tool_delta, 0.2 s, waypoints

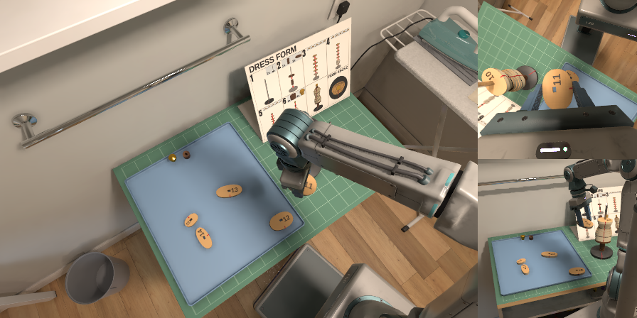R 164 627 200, 30 95 -10, -36 1 -93, 58. Camera 893, 1 92 38, 100 -1 0

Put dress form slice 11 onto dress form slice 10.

R527459471509504477490
